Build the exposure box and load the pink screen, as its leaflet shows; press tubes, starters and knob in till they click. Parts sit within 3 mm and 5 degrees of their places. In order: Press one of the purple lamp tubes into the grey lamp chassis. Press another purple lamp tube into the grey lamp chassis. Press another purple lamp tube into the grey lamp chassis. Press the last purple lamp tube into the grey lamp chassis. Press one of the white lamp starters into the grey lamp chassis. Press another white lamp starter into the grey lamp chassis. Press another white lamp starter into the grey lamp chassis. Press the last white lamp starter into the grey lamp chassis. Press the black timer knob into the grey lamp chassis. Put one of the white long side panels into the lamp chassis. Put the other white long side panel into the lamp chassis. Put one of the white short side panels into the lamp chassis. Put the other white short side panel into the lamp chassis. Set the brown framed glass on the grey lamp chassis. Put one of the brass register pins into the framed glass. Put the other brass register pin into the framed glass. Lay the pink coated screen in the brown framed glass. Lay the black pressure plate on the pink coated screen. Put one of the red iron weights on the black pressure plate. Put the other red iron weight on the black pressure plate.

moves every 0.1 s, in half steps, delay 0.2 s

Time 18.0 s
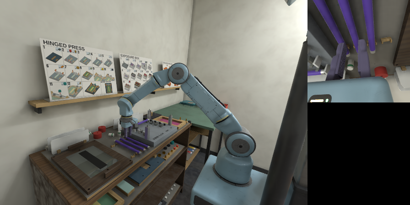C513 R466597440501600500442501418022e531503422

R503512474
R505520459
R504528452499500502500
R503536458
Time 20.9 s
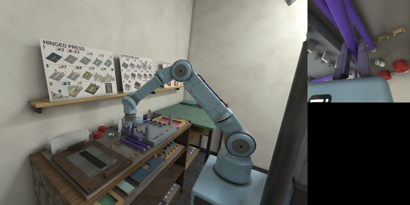C513 R472592447500600500413500450014e536498422

R541492615500582500500
R537502614500578500500
R534510613502574501500
R529512603502570501500
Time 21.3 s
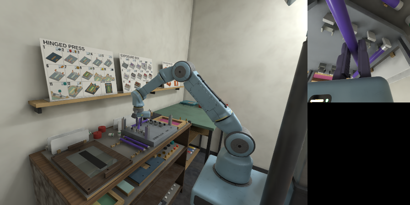C513 R481589472500600499401500510014e537501430

R520510575500552500500
R512508548500532500500
R507504524500516500500
R503502511501506498500
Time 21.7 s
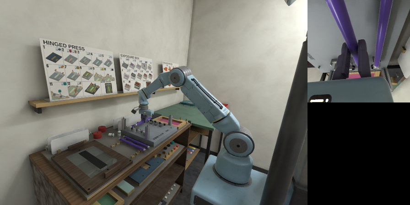C513 R486592492500600499415500553014e535507437

hold
R500500500500500500500
hold
hold
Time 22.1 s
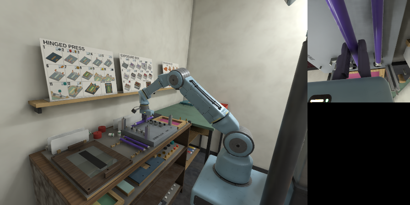C513 R487592494500600500418500558014e535508438

R499508497
R499516497
R500524500
R500528500499500502500
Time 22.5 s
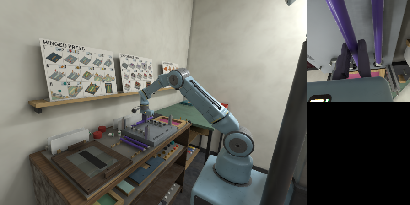C513 R487593494500600499418500558014e534508438

R500526500
R500520500
R500514500
R500510500
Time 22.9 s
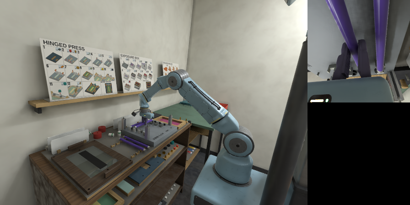C513 R487599494499600499418500558014e533510439

R498506499
hold
hold
R500508500
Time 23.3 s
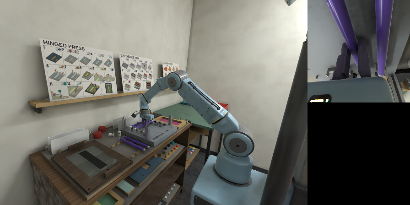C513 R487600494499600499418500558014e533511439

R500514500
R500520500
R500522500
R500524500
R500522500
R500514500
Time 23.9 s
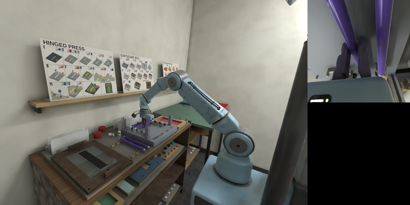C513 R487600494499600499418500558014e533511440

R500506500
R500502500
R500498500
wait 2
R500500500500500500510
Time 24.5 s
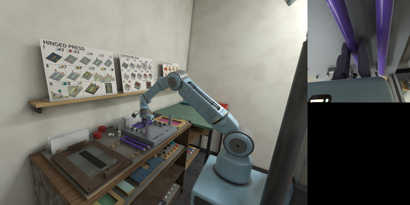C513 R487600494499600499418500558014e533511439

R498500499500500500508
hold
R500500500
hold
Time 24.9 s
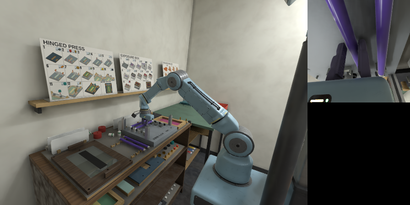C513 R487600494499600499418500558022e533511439

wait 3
R497494501
R494486499
R489472496500496500500
R483460490500490500500
R477458471500474500500
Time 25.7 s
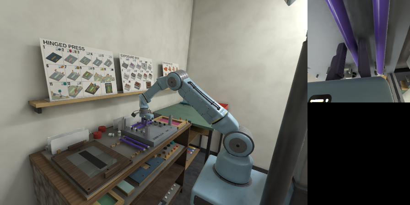C513 R486598494499600499418500557022e533510439

R477466451500456500500
R477478435500438500500
R475488422500424500500
R476496416500418500500
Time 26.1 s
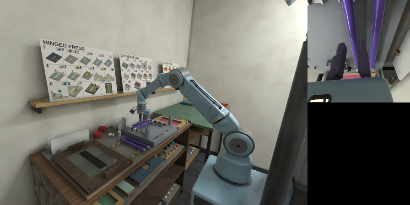C513 R482590486499600499406500535022e535505434

R477502414500418500500
R475506417500418500500
R475512417500418500500
R479520419500422500500
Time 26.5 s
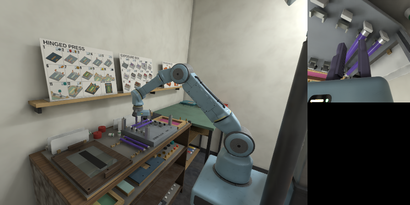C513 R476590465500600499406500466022e537501428

R479528427500430500500
R483526445500448500500
R490520465500466500500
R497510485500482500500
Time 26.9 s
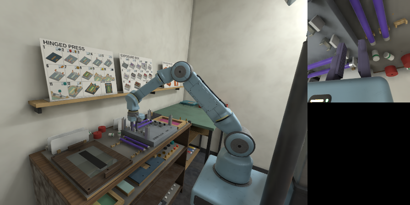C513 R472594451500600500433500426022e535501425

R499506493500494500500
hold
hold
R499500502500500500500
